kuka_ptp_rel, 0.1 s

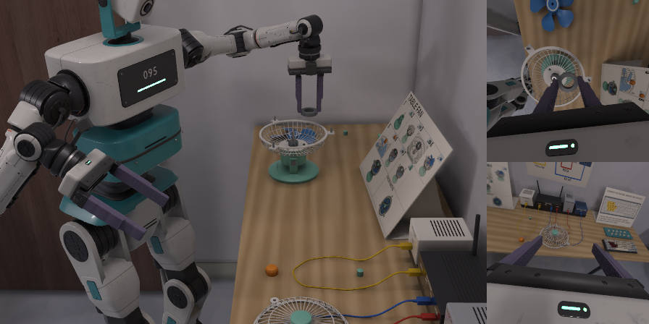R joints -9 47 39 140 -108 81 -4, 432 -326 325, 77 31 -55, 42 -90 9, 128. L joints -36 74 52 111 -97 108 136, 303 522 223, 0 0 -100, 79 61 0, 50. Torso joints 391. Base. Camera 1150 -987 917, -53 72 -45, 82 57 -5

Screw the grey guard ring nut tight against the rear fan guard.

R: PTP_REL {A1 -0.14, A2 -0.16, A3 0.02, A4 0.04, A5 -0.08, A6 -0.06, A7 -0.13}
L: PTP_REL {A1 -0.97, A2 -1.19, A3 0.39, A4 1.97, A5 -0.38, A6 -0.19, A7 0.94}
L: GRIP(38.3)
SET_torso({t1 0.8})
